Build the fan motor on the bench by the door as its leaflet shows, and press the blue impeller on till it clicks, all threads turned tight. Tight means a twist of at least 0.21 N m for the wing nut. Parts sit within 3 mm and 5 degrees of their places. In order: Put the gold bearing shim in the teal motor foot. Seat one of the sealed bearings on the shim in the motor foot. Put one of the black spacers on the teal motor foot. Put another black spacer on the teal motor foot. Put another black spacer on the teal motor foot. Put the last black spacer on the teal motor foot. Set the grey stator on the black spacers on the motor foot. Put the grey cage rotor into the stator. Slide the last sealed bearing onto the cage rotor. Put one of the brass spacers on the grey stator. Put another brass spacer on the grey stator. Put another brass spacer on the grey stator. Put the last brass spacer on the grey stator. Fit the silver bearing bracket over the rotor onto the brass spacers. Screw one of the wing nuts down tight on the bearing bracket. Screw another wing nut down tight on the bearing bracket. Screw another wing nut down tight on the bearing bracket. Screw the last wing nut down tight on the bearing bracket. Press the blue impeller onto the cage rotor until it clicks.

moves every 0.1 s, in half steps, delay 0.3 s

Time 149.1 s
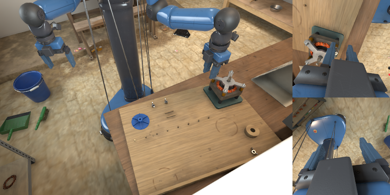C552 R400626400500600500400500499094e415575478 L561632380501600500458500591032e509587441

L533500529500488500500
L542500523501486498500
L539500509501486498500
L529500495500486500500
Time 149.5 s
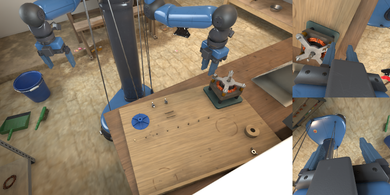C552 R399626400500600500400500499094e415575478 L563632386499600500450500587032e508587441

L520500484500488500500
L509500475501488498500
L498500470501486498500
L486500467500486500500
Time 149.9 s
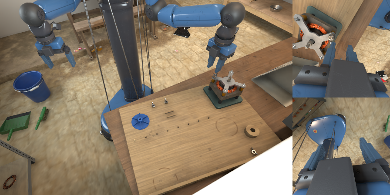C552 R400626400500600500400500499094e415575478 L570632387499600500441500581031e511587438

L469500463498488499500
L460500466498488499500
L461500479499488502500
L467498495499488502500
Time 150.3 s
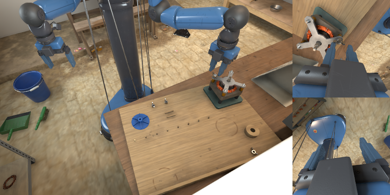C552 R400626400500600500400500499094e415575478 L569632381500600500433500575032e513587436

L473498508499488502500
L482500519500488500500
L491500528500488500500
L504500534500486500500
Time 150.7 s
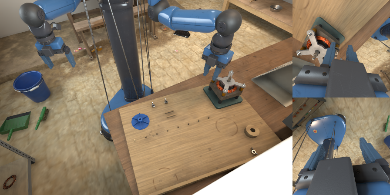C552 R400626400500600500400500499094e415575478 L561632377500600500427500568032e511587439

L520500539502486501500
L529500536502486501500
L531500523500488500500
L529500507500488500500
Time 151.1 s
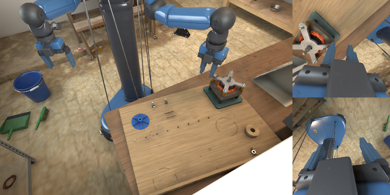C552 R400626400500600500400500499094e415575478 L561632383500600500421500561032e508587442

L526500493500488500500
L519500482500486500500
L510500473500486500500
L498500463501488498500
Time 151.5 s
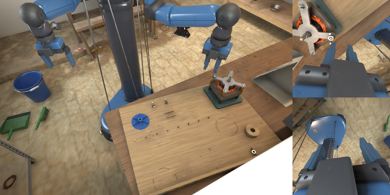C552 R400626400500600500400500499094e415575478 L567632387500600500415500553031e509587439

L486500452501488498500
L478500454498488499500
L473500468497488501500
L472500484499488502500
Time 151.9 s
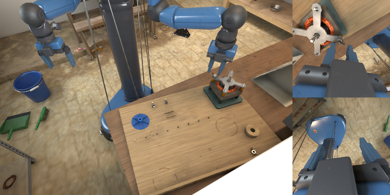C552 R400626400500600500400500499094e415575478 L568632381500600501410500544032e513587436

L472498498500486500500
L476500511500486500500
L481500521500488500500
L492500533500488500500
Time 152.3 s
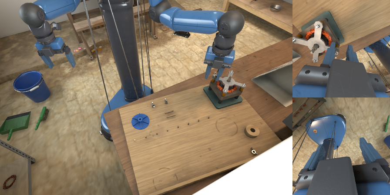C552 R400626400500600500400500499094e415575478 L563632375500600500406500535032e513587437

L504500545500488500500
L512500547502486501500
L518500534500486500500
L523500515500488500500
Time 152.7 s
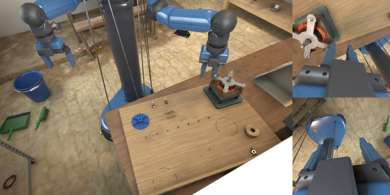C552 R400626400500600500400500499094e415575478 L560632380500600500403501526032e509587441

L527500503500488500500
L525500490500486500500
L522500478501486498500
L513500466501488498500
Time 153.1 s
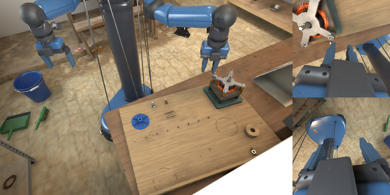C552 R399626400500600500400500499094e415575478 L564632386500600500401500516031e508587441

L506498451500488500500
L496498447500488500500
L487500458500488500500
L480500475500486500500
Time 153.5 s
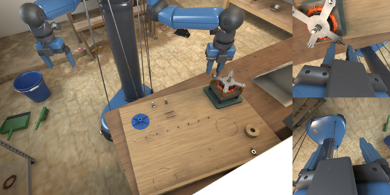C552 R400626400500600500400500499094e415575478 L567632381500600500400500506032e513587436

L476500489497486501500
L474500502497488501500
L474500514500488500500
L480500527500488500500
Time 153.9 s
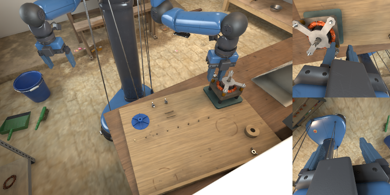C552 R400626400500600500400500499094e415575478 L565632373500600501400500496032e515587434

L487500542500488500500
L495500547502486501500
L504500541502486501500
L514500526500488500500
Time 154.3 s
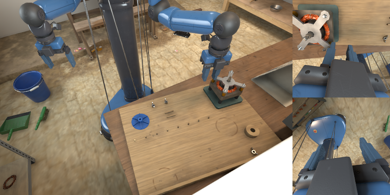C552 R400626400500600500400500499094e415575478 L560632376500600499401500487032e510587440

L523500513500488500500
L527500499500486500500
L528500487500486500500
L524500478500490500500
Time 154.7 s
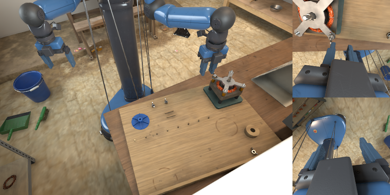C552 R399626400500600500400500499094e415575478 L561632384500600500403500477031e508587441

L515498469
L512502474
L513508492
L509510504
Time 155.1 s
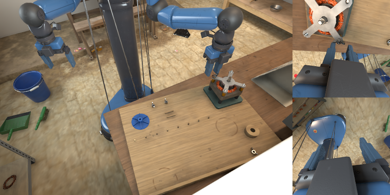C552 R400626400500600500400500499094e415575478 L566633381499600500405499469031e513587437

hold
hold
L500498500501500498480
hold
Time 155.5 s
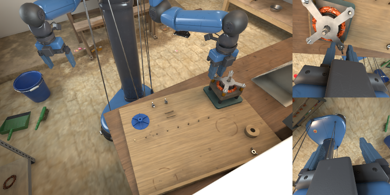C552 R400626400500600500400500499094e415575478 L569634379500600500405499469032e514587436

hold
hold
L500500500
L500500500500500500497
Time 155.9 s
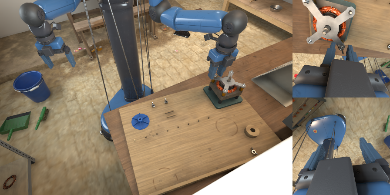C552 R400626400500600500400500499094e415575478 L569634379500600500405500469025e514587436

hold
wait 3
L500500500500524500500
L500500500500550500500
L500500500500574500500
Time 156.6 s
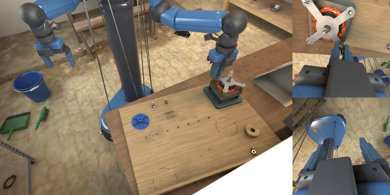C552 R400626400500600500400500499094e415575478 L569634379500600500405500469013e514587436

L500500500500592500500
L500500500500590500500
L500500500500578500500
L500500500500564500500
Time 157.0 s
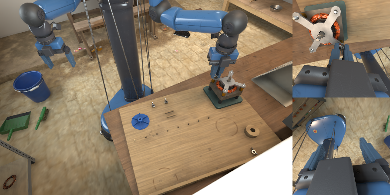C552 R400626400500600500400500499094e415575478 L569634379500600500402500521013e514587436

L500500500500550500500
L500500500500532500500
L500500500500516500500
L500500500500510500500
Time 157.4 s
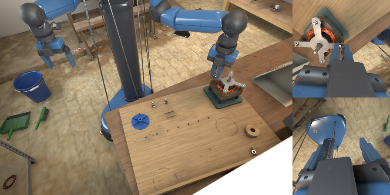C552 R400626400500600500400500499094e415575478 L569634379500600500424500564014e514587436

L500500500500510500500
L500500500500510500500
L500500500500510500500
L500500500500508500505
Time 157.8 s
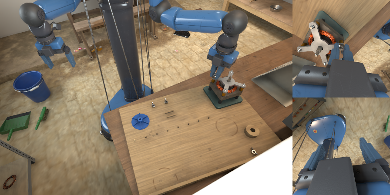C552 R400626400500600500400500499094e415575478 L569634379500600500429500571014e514587436

L500500500500500500500
hold
L500500500500500500500
hold
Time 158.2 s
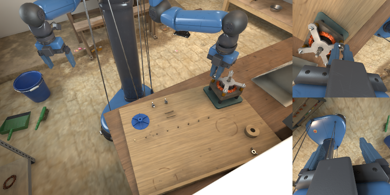C552 R400626400500600500400500499094e415575478 L569634379500600500431500573014e514587436

hold
L500500500500502500512
hold
hold
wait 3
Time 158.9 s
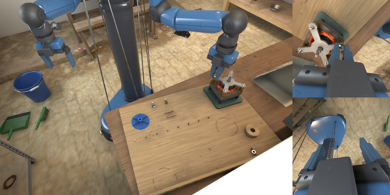C552 R400626400500600500400500499094e415575478 L569634379500600500430500572014e514587436

L500498500
L498484499
L494470498500496500500
L471470493500482500500
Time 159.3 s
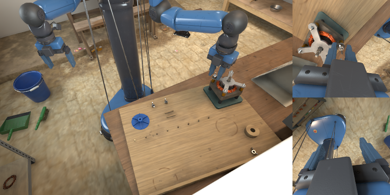C552 R400626400500600500400500499094e415575478 L569634379500600500431500572026e514587436

L441480485500464500500
L418502479500452500500
L407524477500444500500
L406534476499442502500
